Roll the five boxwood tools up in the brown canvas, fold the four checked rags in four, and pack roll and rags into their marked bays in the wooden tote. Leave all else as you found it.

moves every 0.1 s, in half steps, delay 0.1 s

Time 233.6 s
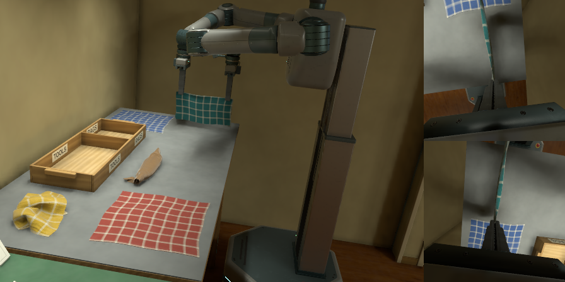C520 R474613723500600499486499401003e524516785 L531613715500600500514500599002e495540639

hold
hold
hold
hold
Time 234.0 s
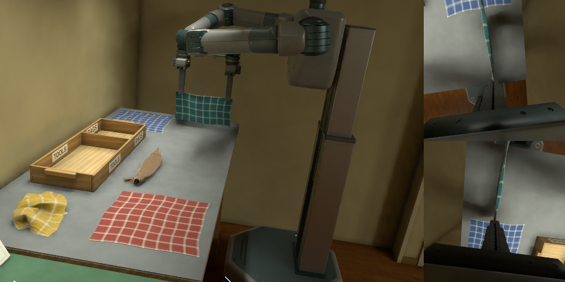C520 R474613723500600499486499401003e524516785 L531613714500600500514500599002e494540639

hold
hold
hold
hold
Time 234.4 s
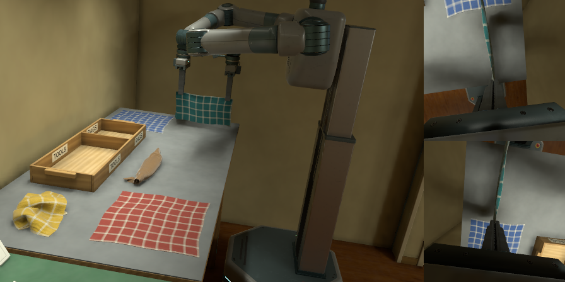C520 R474613723500600499486499401003e524516785 L531613714500600500514500599002e494540639

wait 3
R501510493 L503510494
R503522489 L504524490
R502536480503500500500e481518476 L504538482
R501546473506500500500e475524468 L502546474503500500500
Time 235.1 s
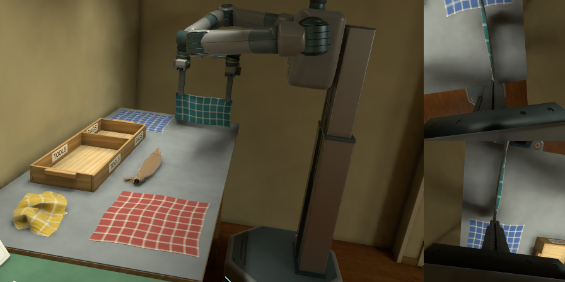C520 R474615722500600499486499401003e524517785 L532615714500600500514500599002e494541638

R498548465511498500500e462522447 L501548465510500498500
R498550459518498498500e451522426 L497550456518498498500e493530452
R496548452523500499500 L495548451523498497500e482546400
R494548448525500499500 L496548446527500495500e486552387
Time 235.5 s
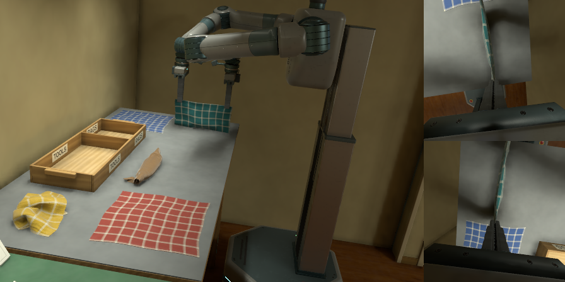C520 R474622717501600505487505401003e519520779 L531622709500600504513496599002e493546633

R494546448527500498500 L496546446527500495500e490558377
R496546446527500498500 L496548446527500495500e497556381
R494546448527500498500 L497548448525500497500
R496546446525500497500 L497548448525500497500
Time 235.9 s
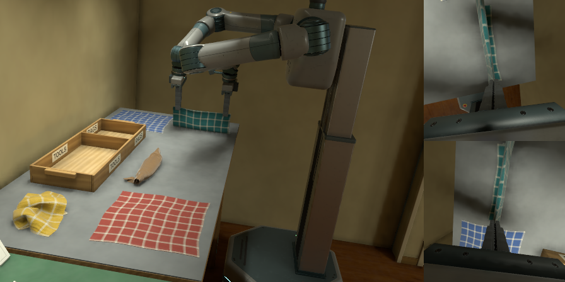C520 R473630709503598518487519403003e511523764 L530630702503598518513482597002e492553616

R496546446524500498500 L497546448525500497500
R496546446524500498500 L496546446525500497500
R494546448525500499500 L496546446525500497500
R493544446527498498500 L496544446525500497500
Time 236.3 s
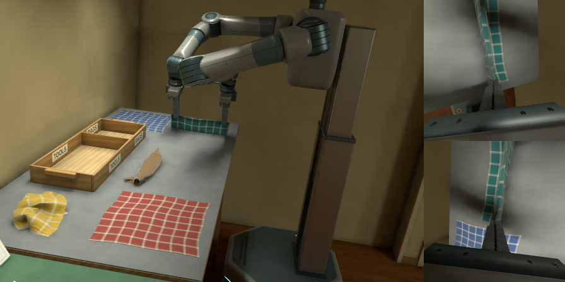C520 R472636703504596529487529405003e505529747 L529636695504596529513471595002e493561599

R494540448527498498500 L497540448525500497500
R495534451524498498500 L496534449525500497500e537528383
R497528453523500499500 L496530452523500497500e537520392
R495524456521500498500 L496526455523500497500e537514400
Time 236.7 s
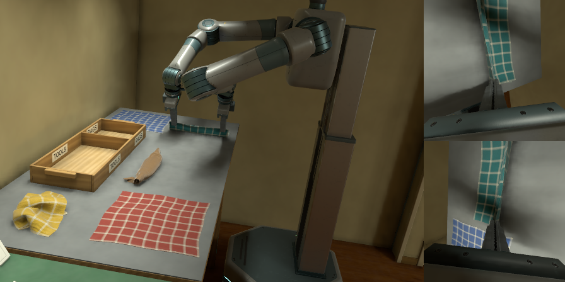C520 R471644694506590543488544411003e503536729 L528643686506590543512457589002e498568580

R496522458521500498500 L497524456521500498500e539512404
R496520458521500498500e516564402 L498520459521500498500
R496518460520500500500e520564412 L498518462520500497500
R498514465517498500500e521556420 L499516466517500497500
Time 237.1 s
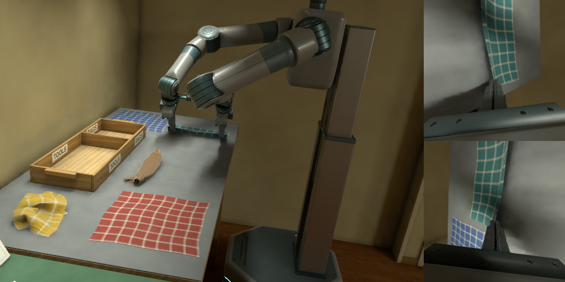C520 R470647687508585553489553416003e503543714 L527647679507585553511447584002e504570565

R499510477 L499510477
R500504489507498501500 L501506487
L501502496503500500500
hold
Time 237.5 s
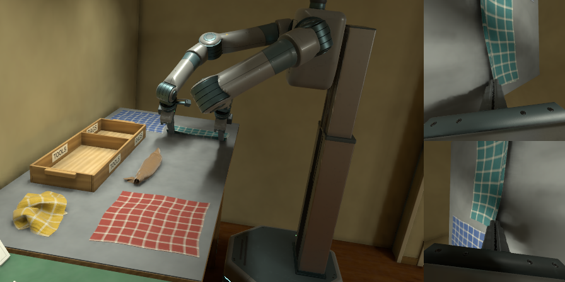C520 R469649683508581558489559420003e506549705 L527649675508581558511442581002e508571557

hold
hold
hold
hold
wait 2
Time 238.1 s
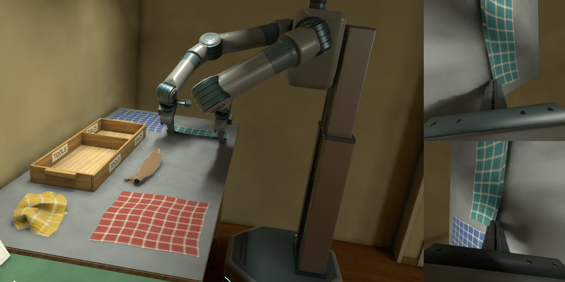C520 R469649683507581558489559420003e506550704 L527649675508581558511441580002e508571556

R503496500499500499510 L503498500500500500510
R501496499499500499509 L501496499500500500509
R501494496 L501494496
R501492496500500500504 L501492496500500500504
R503492494 L501492496
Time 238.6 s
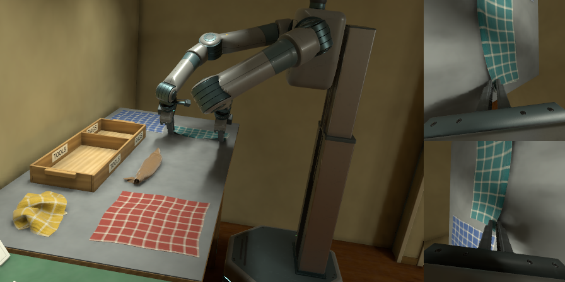C520 R469649683508581558489558420012e506550704 L527649675508581558511441580011e508571556

R503490494500500500509 L501490496499500501505
R501484490497500500500 L501486490496500502500
R500476486493500502505 L500478486493500502506
R500464480489500503500 L499466477490500502500
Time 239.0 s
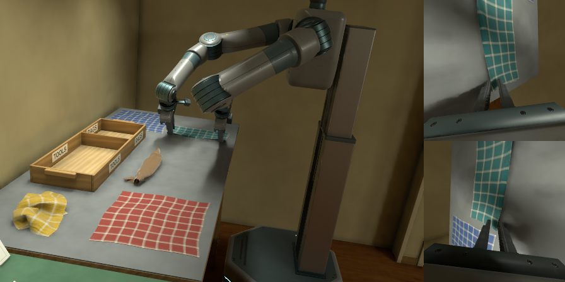C520 R469648682508581558489558420022e506549703 L526648674508581558511442581021e508570555

R499456477484502502505 L499456475484502502505
R501450487480506503500 L499450477480506503500
R506448506476512505503 L498448484476512505503
R511448538470520508500e483444616 L499448499470520508500
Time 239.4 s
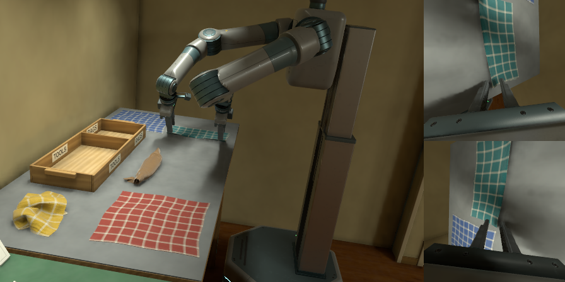C520 R469642679507585552488553416032e504544707 L526642670507585552512447584032e506565555

R516448565466528509503 L499450510466528509503
R518450583463534509500 L499450518465534511500e427406618
R521450589463536509500 L499452518464536512500
R520454583466536509500 L499456518466534509500
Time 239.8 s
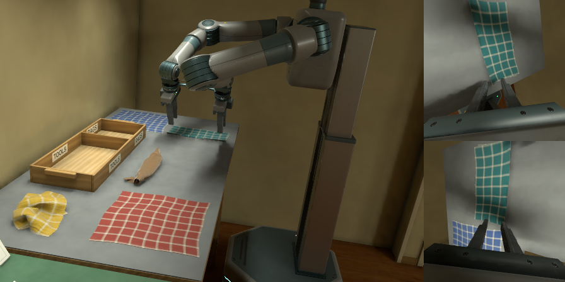C520 R470635685508592537476538411038e502535728 L525635671509592538524461589038e496554566

R519458573470530508500 L500462514469530509500
R514470549482522505500 L502472510
R509482528490512502503 L502482504489512503503
hold
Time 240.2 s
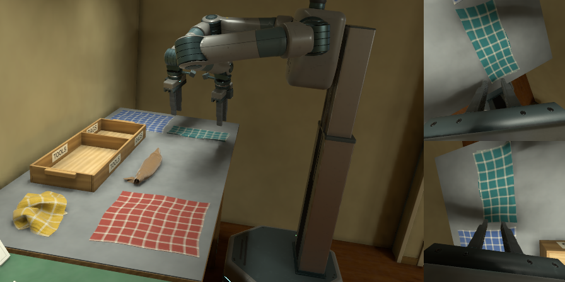C520 R472629696509597522461523411038e506530751 L525629673509597522539476589038e489542583

hold
R503498500
hold
hold
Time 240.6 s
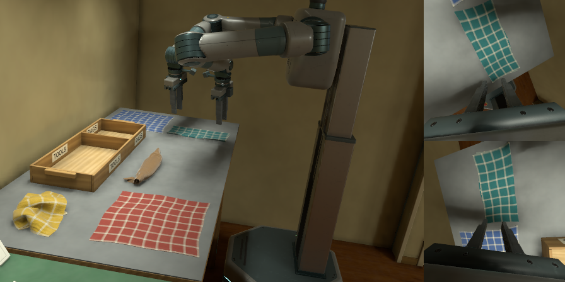C520 R473628698509598519458521412041e507530754 L525628673509598519542479588041e489540585

hold
hold
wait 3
R501498501 L503500503
hold
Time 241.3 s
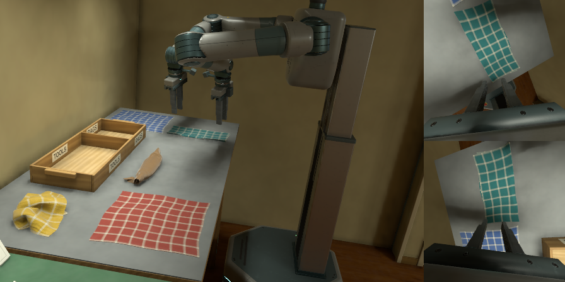C520 R473628699509598519458521412041e507530754 L525628673509598519542479588041e489540585

hold
hold
hold
R510498507494510503500 L494498497496508504500
R519498515490520504500 L487498493493518507500
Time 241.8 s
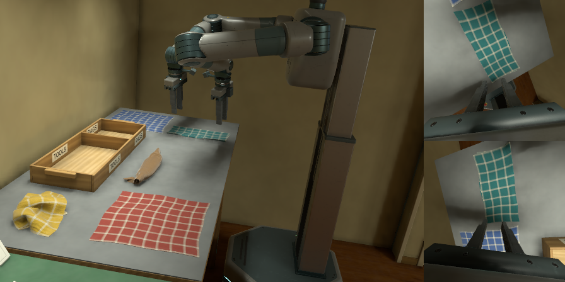C520 R473628699509598519458521412041e507530754 L525628674509598519542479588041e489541585

R529498525486530509500 L479498491489530512500
R535500530483538509503e535502580 L471498489486538514503
R539500532482542510500e539502584 L467498488485542516500
R540500530479544510500e543504585 L466500487483544517500
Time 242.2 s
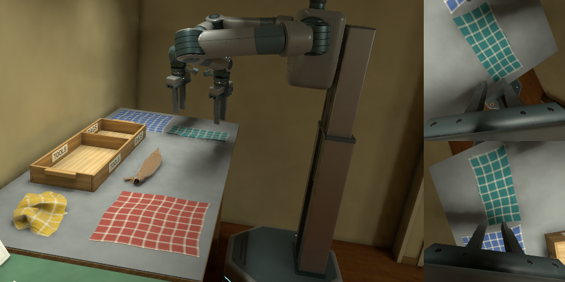C520 R476628701508599512446514417044e511530762 L522628672507599514554485583044e488537588

R542502526480544509500 L464502488485544516500
R542502523480546509500 L464504491488544516500
R543506519485548505500 L463506495493546513500
R546508516487548502500 L462508497499548510500
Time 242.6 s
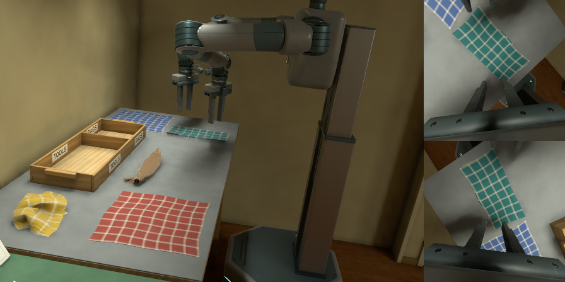C520 R481628706504600501428503430044e517531775 L517628671500600505572496569044e487532594

R546512510491550497500 L460512501503550508500
R547514506493550496500 L459514505506550506500e500488489
R544516500493550496500 L459516508507550504500e501494493
R544520497494550497500 L462520511507550504500e500492494
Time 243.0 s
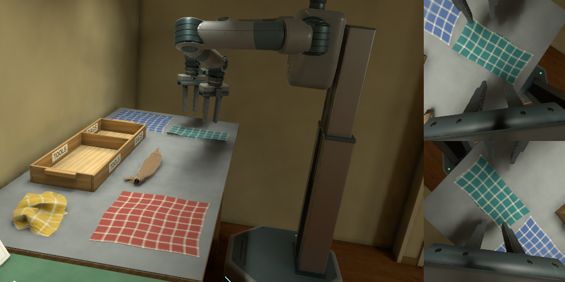C520 R487630708503600494414499448044e523534783 L511630671497600505586500552044e486530594

R544522492494550497500 L465522516507550504500e500500497
R541526486493550499500 L467526521509548503500
R539530479491550497500 L470530526509548503500
R536532474490548499500 L472534532510548501500
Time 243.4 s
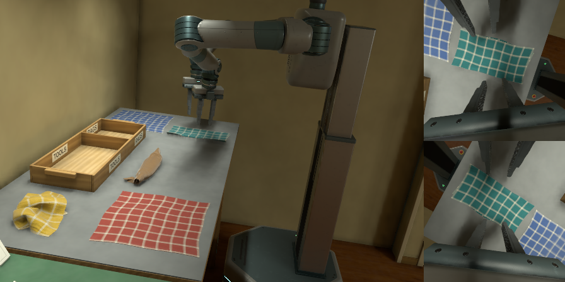C520 R494634707502599490403499476044e526537787 L505634673498599510597500525044e486529593

R535534469490548499500 L477536536510550501500
R532538470490548499500e513542501 L480538533510548501500
R526546472493540499500 L484544529507540501500
R521552478494528500500 L488552522507528501500
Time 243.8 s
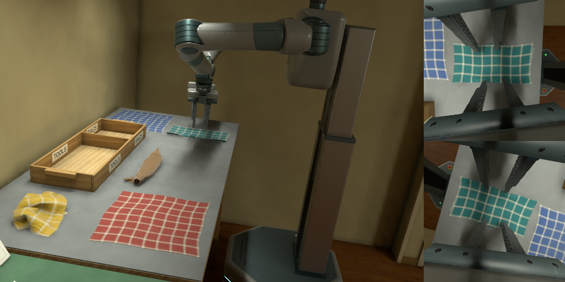C520 R499639703499599485400500501044e529544788 L501639679501599515600499499044e486532595

R514554486497516500500 L495554514504516501500
R508552491 L496550507
R504540496 L500540503
R503530497 L500528500
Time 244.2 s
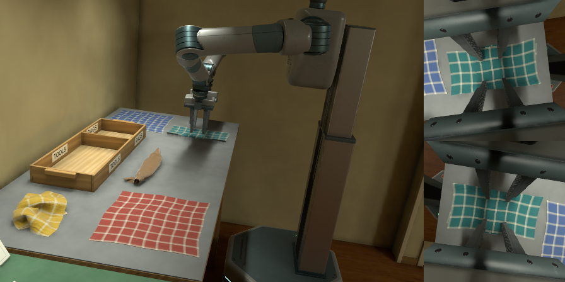C520 R501647701498598483401500513044e530550787 L499647681503599517599500487044e487538597

L503518497
hold
L501502499
hold
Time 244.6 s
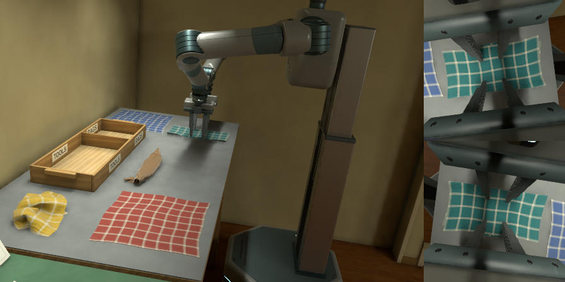C520 R502651701498598483401500514044e530552786 L499651682502598517599500487044e487541598

hold
R504500498500500500496 L504500498500500500496
R504500498500500500490 L504500498500500500490e499496504
hold
R506500497500500500496 L507500498500500500495
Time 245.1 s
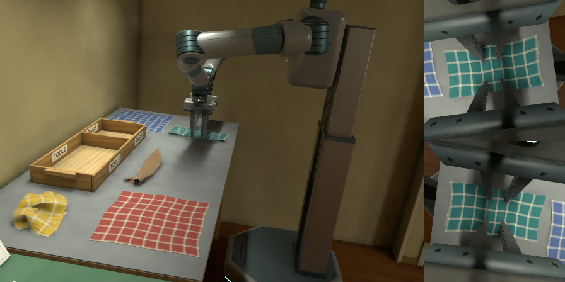C520 R502651701498598483401500514034e530552786 L499651682502598517599500487034e487541598

R507500498
R507500498500500500494 L507500498500500500495
R507500498
R507500498500500500495 L507500498500500500495
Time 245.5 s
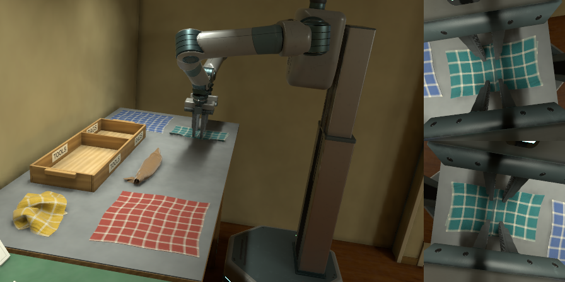C520 R502651701497598483401500514024e531553787 L500651682502599517599500487024e487540598

hold
R507500498500500500495 L507500498500500500495
hold
R507500498500500500495 L507500498500500500495
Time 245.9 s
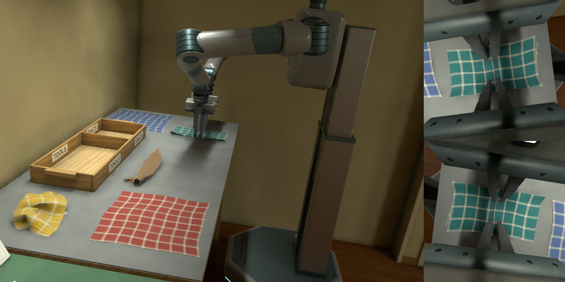C520 R503651701497598482401500514015e531553787 L500651681502599517599500487015e487540598

R507500498
R507500498500500500497 L507500498500500500497
R507500498 L507500498
R507500498500500500495 L507500498500500500495
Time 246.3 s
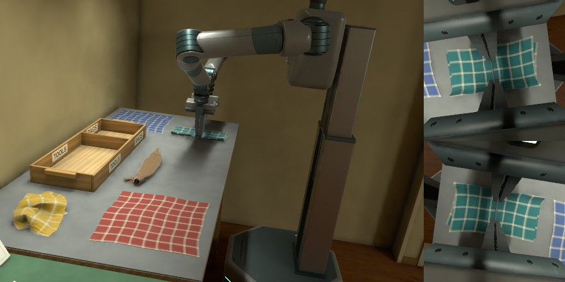C520 R503651701497598482401500514003e531553787 L501651681502599517599500487005e487540599

L507500498
R507500498
L506500497
hold
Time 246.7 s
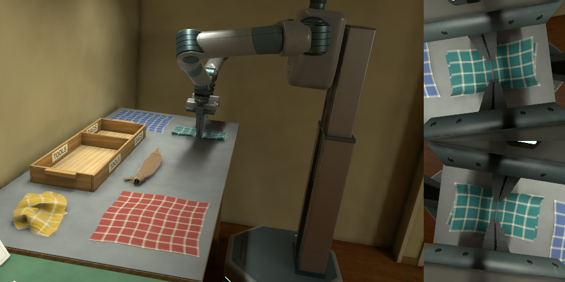C520 R504651701497598482401500514002e531553787 L501651681502599517599500487002e487540599

hold
hold
R500500500500500500510 L501500499500500500510
R497500500500500500514 L499500499500500500514
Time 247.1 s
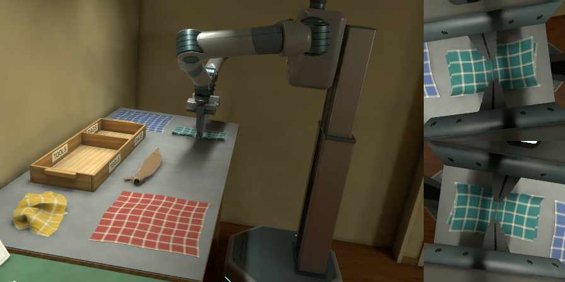C520 R504651701497598482401500514002e531553787 L502651681502599517599500487004e487540599

L497500500
R494500500500500500508 L494500500500500500508
R494500500 L494500500
R493500499500500500508 L494500500500500500508
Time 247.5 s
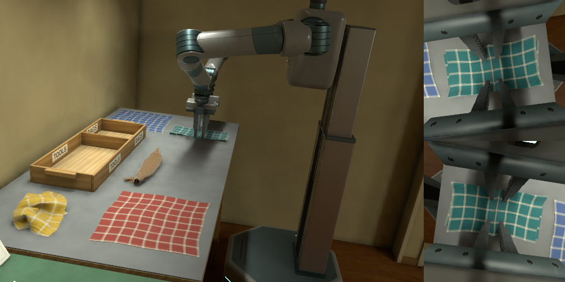C520 R504651701497598482401500514024e531553787 L501651681502599517599500486024e487540599

R493500499 L494500500
R494500500500500500508 L494500500501500501508
R494500500 L493500499
R494500500501500501509 L493500499501500501509
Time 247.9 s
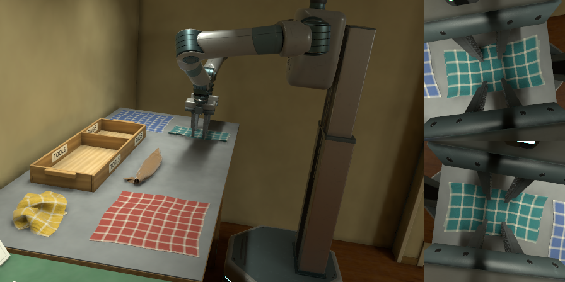C520 R503651701498598482401500513040e531553787 L500651682502599517599500486039e487540599

R494500500
R494500500 L494500500
R496500499500500500500 L496500499500500500500
hold
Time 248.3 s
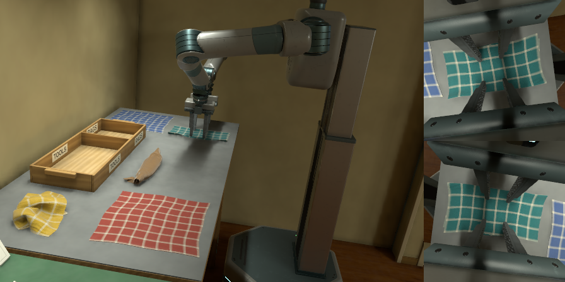C520 R502651701497598483401500513048e531553787 L500651682502599517599500486048e487540598

hold
hold
R499502499 L500502500
hold
R500504497 L500504500
R501504499
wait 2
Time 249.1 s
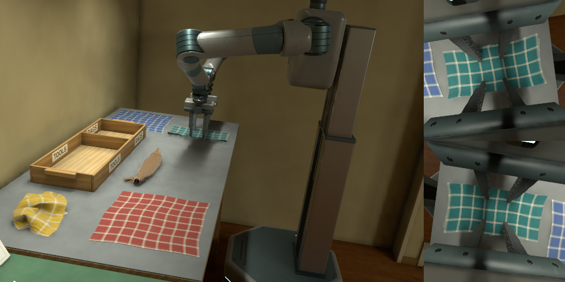C520 R502651701498598483401500513048e531553786 L499651682502599517599500486048e487540599

R501504499500500500495 L501504499500500500495
R501504499500500500490 L501504499500500500490
R504504498 L504504498
R504504498500500500495 L504504498500500500495
R507504498 L507504498
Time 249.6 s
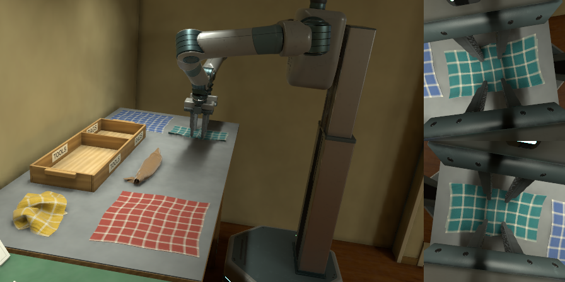C520 R502651701498598483401500514039e531553786 L499651682502599517599500486038e487540599

R507504498500500500494 L507504498500500500494
hold
R507504498500500500496 L506504497500500500496
L507504498
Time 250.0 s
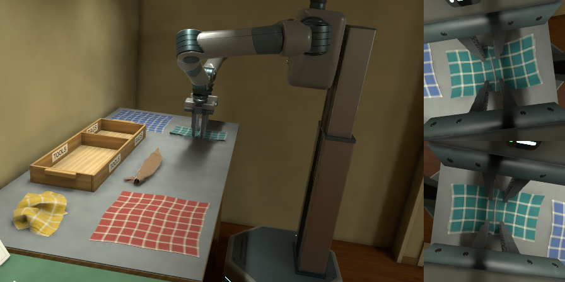C520 R502651701497598483401500513028e531553787 L500651682502599517599500486028e487540599

R507504498500500500494 L506504497501500499494
R508504500 L508504497
R508506500500500500495 L506504497500500500495
L507504496
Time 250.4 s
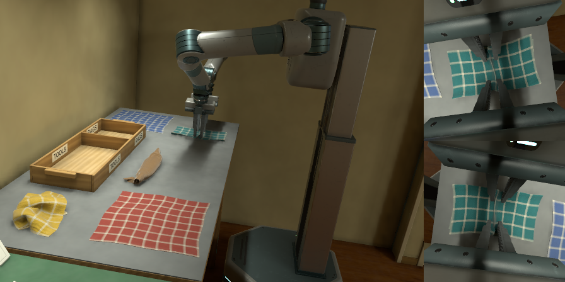C520 R503651701497598482401499513019e531553787 L500651682502599517599500486019e487540599

R508504500501500499495 L506506497500498500495
L508504497
R508504500501500499497 L508504497500500500497
L508506497500500500500
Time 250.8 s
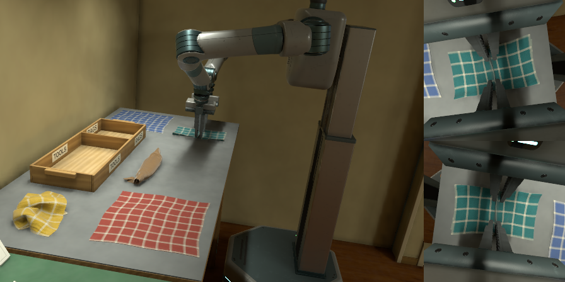C520 R503651701497598483401500513010e531553787 L501651682502599517599500487010e487541598

R507504498
L507506496
R508504500 L507506496
hold
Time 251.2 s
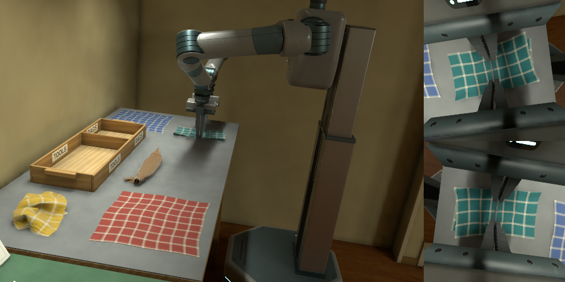C520 R504651701497598483401500513005e531553787 L501651682502598517599501487006e487541598

hold
hold
hold
R501486499 L504486496
R500466497e493478502 L503466494
